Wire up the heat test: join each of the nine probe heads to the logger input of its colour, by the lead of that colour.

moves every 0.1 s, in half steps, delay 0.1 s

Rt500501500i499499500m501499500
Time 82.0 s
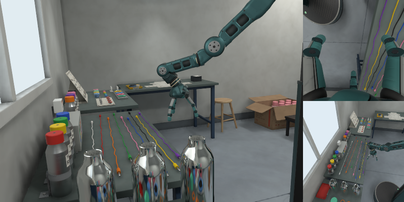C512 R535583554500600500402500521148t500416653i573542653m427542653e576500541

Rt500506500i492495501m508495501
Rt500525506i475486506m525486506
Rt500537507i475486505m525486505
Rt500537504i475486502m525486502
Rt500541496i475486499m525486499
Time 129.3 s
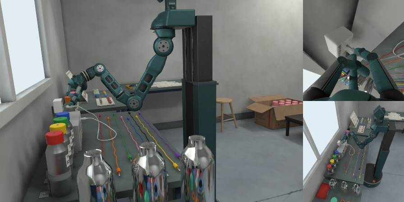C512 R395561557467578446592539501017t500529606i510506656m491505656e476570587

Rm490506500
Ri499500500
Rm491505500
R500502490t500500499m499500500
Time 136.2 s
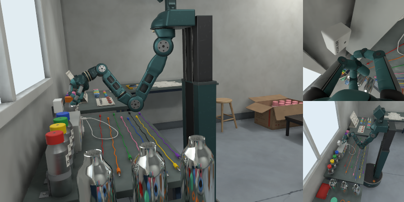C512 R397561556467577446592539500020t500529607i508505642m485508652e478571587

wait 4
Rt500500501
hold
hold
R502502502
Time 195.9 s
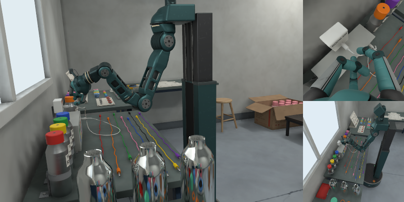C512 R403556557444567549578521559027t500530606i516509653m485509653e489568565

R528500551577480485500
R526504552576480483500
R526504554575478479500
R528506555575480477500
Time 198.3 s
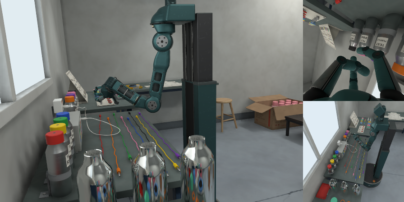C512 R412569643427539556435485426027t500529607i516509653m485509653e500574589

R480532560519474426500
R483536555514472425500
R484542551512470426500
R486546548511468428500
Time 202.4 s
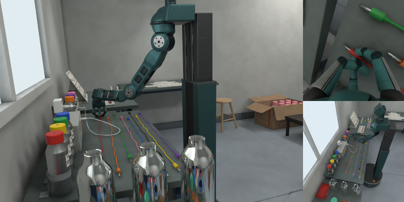C512 R405609678491589545518545413021t500530606i511507651m488507651e472558608

R500488500e500486500
R500472500e500468500
R500456500e500458500
R500448500e502458500
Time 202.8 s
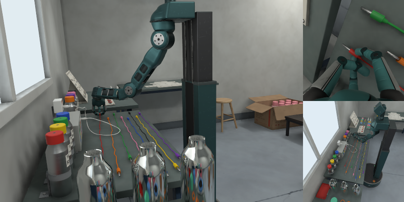C512 R405603678491589545518545413021t500530606i511507651m488507651e472553608

R500448500e502460500
R502456500e500460500
R500460500e500458500
R500460500e500458500
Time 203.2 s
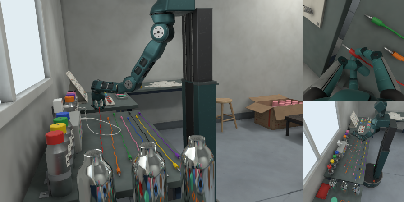C512 R405593678491589545518545413021t500529606i511507651m488507651e472544608

R500456500e500458500
R500456500e500458500
R500460500e500458500
R500462500e500458500
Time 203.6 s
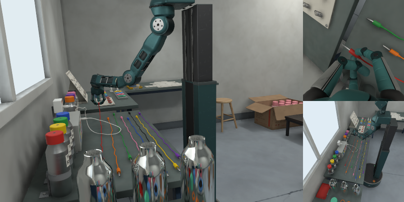C512 R405584678491589545518545413021t500530606i511507651m488507651e472535608

R500462500e500458500
R500468500e498458500
R500480500e498470500
R500494500
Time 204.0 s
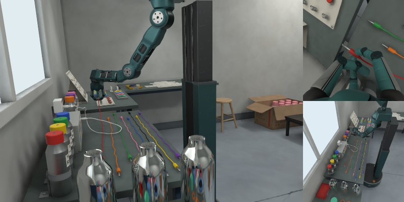C512 R405577678491589545518546413021t500529607i511507651m488507651e472527608

hold
hold
hold
hold
R503478487509496496500
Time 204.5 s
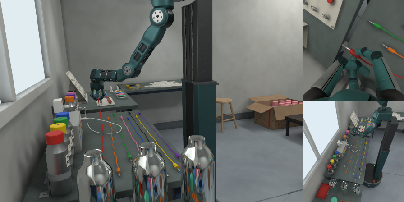C512 R405578678491589545518545413021t500530606i511507651m488507651e472527608

R504456472518490490500
R508438453528484486500
R513426436531482483500
R521424409531478481500
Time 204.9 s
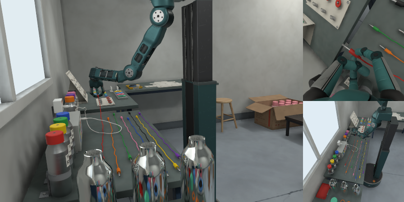C512 R406567671493582557530556422021t500530606i511507651m488507651e478532600

R527430390529472481500
R532452374526462480500
R534472366522456479500
R537488363522450477500
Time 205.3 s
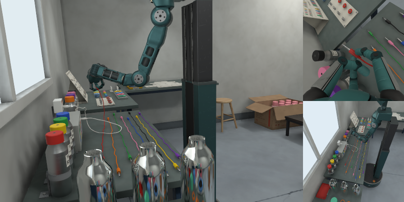C512 R411554647489571570554563445021t500530606i511507651m488507651e493540588

R540500364522446477500
R540510364523440474500
R540516364523438474500
R540524366521436475500
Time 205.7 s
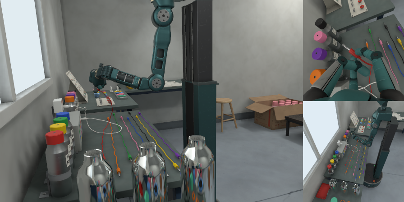C512 R418554618471562573580557483021t500530606i511507651m488507651e514544585

R539534369519434473500
R531548372513436475500
R520562377505438478500
R503580391496448480500
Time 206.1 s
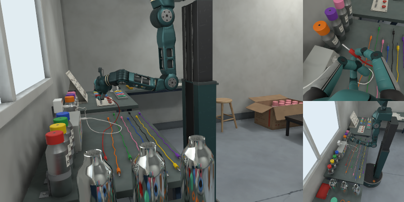C512 R424562590450561562586542528021t500529607i511507651m488507651e527544590

R488592408486460483500
R477594442481472486500
R472584473482484492500
R477562497487492495500
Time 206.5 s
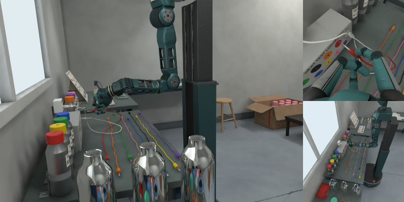C512 R421580574443571542580536547021t500530606i511507651m488507651e525544589

R485540507
R493520508
R497508503
R498502500
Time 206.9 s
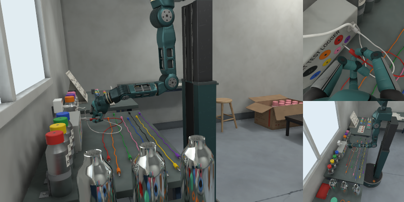C512 R418587575443573538580537547021t500530606i511507651m488507651e525544588

hold
hold
hold
hold
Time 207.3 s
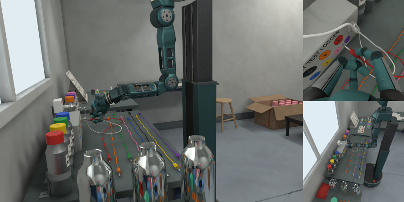C512 R418588575443573538580537547021t500530606i511507651m488507651e524544588

hold
hold
hold
hold
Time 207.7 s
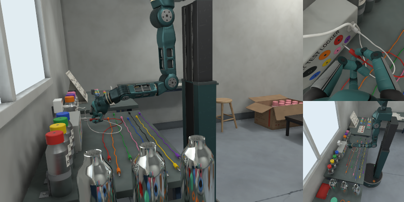C512 R418588575443573538580537547021t500530606i511507651m488507651e524544588

R492502500498506502500
R483504498499510506500
R481502496
R483500496
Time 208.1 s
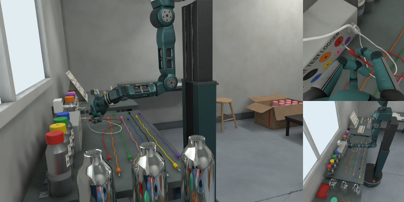C512 R416588575443572540581539544021t500529607i511507651m488507651e521544587

R485500497
R489500498
R489500496
R489500496
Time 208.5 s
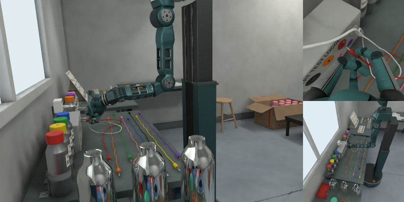C512 R413588574443572540581539544021t500530606i511507651m488507651e519544586

hold
R491498496
hold
hold
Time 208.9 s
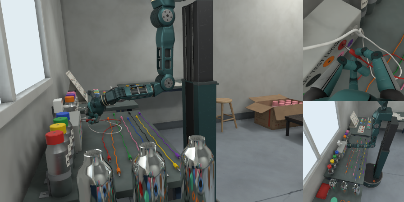C512 R413588574444572541581539543021t500530606i512507651m488507651e519544585

R498498498
R504498499
R508500500
R511500504
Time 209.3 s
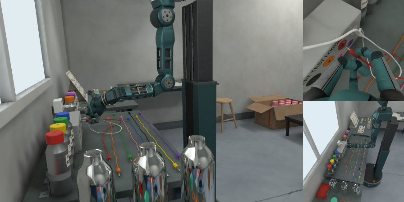C512 R413588574443572540581540544021t500530606i512507651m488507651e520544586

R513498505
R513500505
R509500502
hold
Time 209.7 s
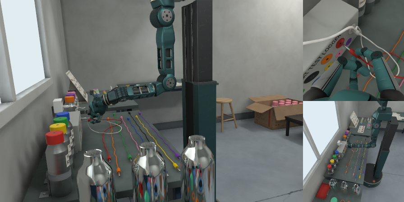C512 R416588575443572540581540544021t500530606i512507651m488507651e522544587

R500500500
hold
hold
hold
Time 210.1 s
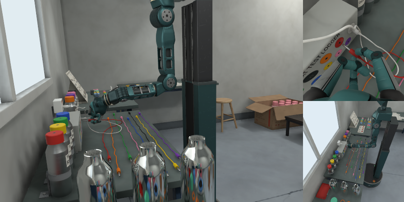C512 R416588575443572540581540544021t500529607i512507651m488507651e522544587

R498500500
R496500499500502502500
R491500496
R487500495
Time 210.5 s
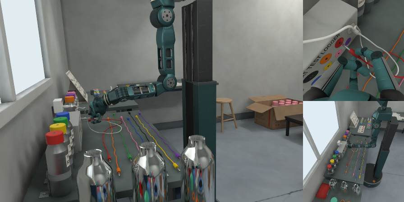C512 R415588575443571541581540543021t500530606i512507651m488507651e521544587

R487500497
R489502498
R489500496
R489500496
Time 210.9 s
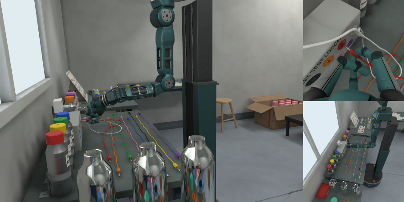C512 R413588574443571541581540543021t500530606i512507651m488507651e519544586

hold
R491498496498498500500
hold
hold
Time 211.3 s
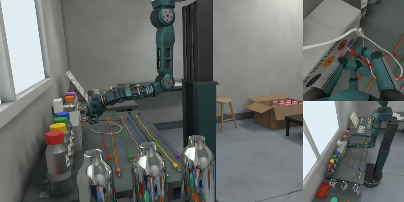C512 R413588574443572541581540543021t500530606i512507651m488507651e519544585

R496498499
R502498500
R507500503
R511500504
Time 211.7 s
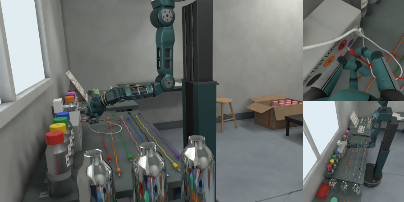C512 R413588574443572540581540543021t500530606i512507651m488507651e520544586

R515500505
R515500503
R509500502
R502500502
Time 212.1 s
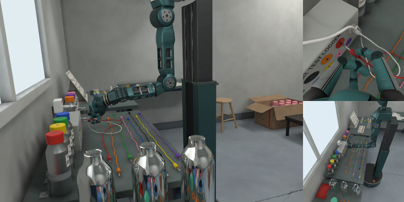C512 R416588575443572540581540543021t500529607i512507651m488507651e522544587

R500500500
hold
hold
R498500500
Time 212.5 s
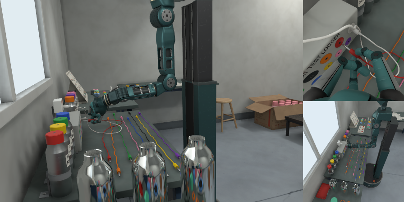C512 R416588575443572540581540543021t500530606i512507651m488507651e522544587

R494500499
R489502496
R487502495
R487500497
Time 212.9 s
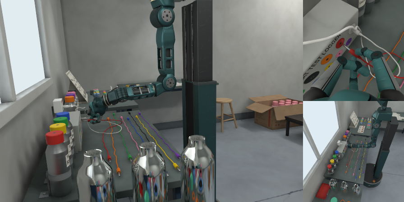C512 R414589574443571540581540543021t500530606i512507651m488507651e520544586

R489500498
R489500496
R489500496
hold
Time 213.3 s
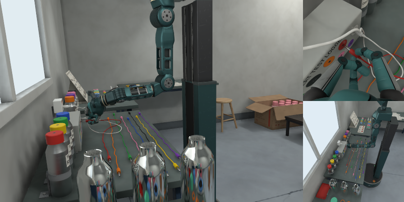C512 R412589574443572540581540543021t500530606i511507651m488507651e518544585

hold
hold
hold
hold
